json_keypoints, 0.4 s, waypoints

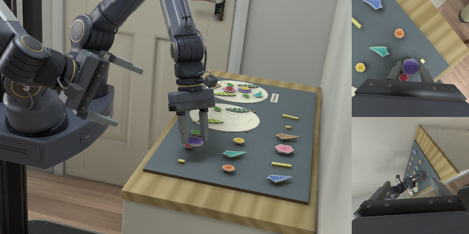R 371 -344 247, 66 63 -42, -30 -29 -91, 110. L 478 -98 67, 23 -23 -95, -71 -71 0, 47. Base. Camera 724 -1320 653, -22 89 -39, 96 27 8
{"right": {"points": [292.3, -419.1, 297.8, 390.5, -324.7, 306.3, 351.4, -363.0, 188.3]}, "left": {"points": [450.1, -71.1, 180.6, 454.3, -122.0, 67.0, 501.7, -74.4, 67.2]}, "base": [0.0, 0.0, 0.000]}

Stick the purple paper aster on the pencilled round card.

{"right": {"points": [292.6, -419.0, 297.8, 390.7, -324.5, 306.2, 351.7, -362.9, 188.3]}, "left": {"points": [476.1, 84.6, 190.3, 480.1, 33.8, 76.6, 527.4, 81.4, 76.8]}}
